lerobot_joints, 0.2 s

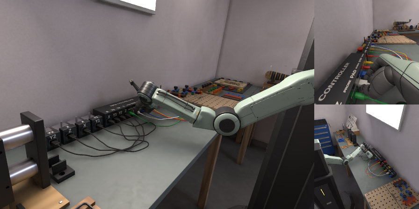R joints 69 45 64 -49 -90 120, 182 -756 44, -4 -63 -77, -100 7 0, 8, tips 18 37 148, 21 73 151, 8 55 76, -13 51 67. Torso joints 468. Base. Camera 936 -134 425, -79 -53 -33, -58 81 9
{"j1.pos": 68.7, "j2.pos": 44.6, "j3.pos": 63.6, "j4.pos": -49.4, "j5.pos": -90.0, "j6.pos": 120.5, "grip.pos": 7, "thumb_x.pos": 18.5, "thumb_y.pos": 36.7, "thumb_z.pos": 148.0, "index_x.pos": 21.4, "index_y.pos": 72.5, "index_z.pos": 151.0, "middle_x.pos": 7.9, "middle_y.pos": 54.6, "middle_z.pos": 76.0, "ring_x.pos": -13.4, "ring_y.pos": 51.5, "ring_z.pos": 67.2, "t1.pos": 467.9, "forward.pos": 0.0, "left.pos": 0.0, "turn_left.pos": 0.0}

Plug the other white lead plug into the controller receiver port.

{"j1.pos": 68.4, "j2.pos": 42.8, "j3.pos": 71.2, "j4.pos": -49.6, "j5.pos": -93.1, "j6.pos": 114.0, "grip.pos": 10, "thumb_x.pos": 18.5, "thumb_y.pos": 32.9, "thumb_z.pos": 147.4, "index_x.pos": 20.9, "index_y.pos": 77.4, "index_z.pos": 150.0, "middle_x.pos": 7.9, "middle_y.pos": 53.6, "middle_z.pos": 77.5, "ring_x.pos": -13.4, "ring_y.pos": 51.0, "ring_z.pos": 69.2, "t1.pos": 467.8, "forward.pos": 0.0, "left.pos": 0.0, "turn_left.pos": 0.0}
